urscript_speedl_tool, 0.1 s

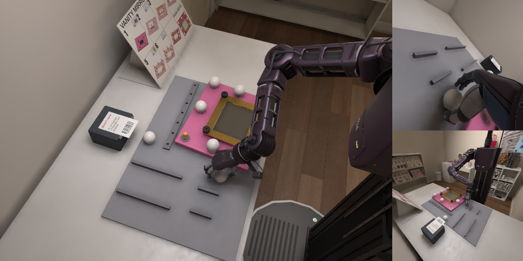R 116 904 461, 1 100 1, -100 1 2, 55, tips 13 6 104, 20 73 105, 5 73 105, -8 34 55, -18 33 50. Base. Camera 943, 3 82 57, 100 -4 0

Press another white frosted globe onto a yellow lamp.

speedl(in_tool([0.000, 0.000, 0.000, 0.00, 0.00, 0.00]), a=5)
rq_move(113)
set_thumb([0.000, 0.030, 0.000])
set_index([0.000, -0.025, 0.000])
set_middle([0.000, -0.025, 0.000])
set_ring([0.000, 0.000, 0.000])
set_little([0.000, 0.000, 0.000])
set_base([0.000, 0.000, 0.00])
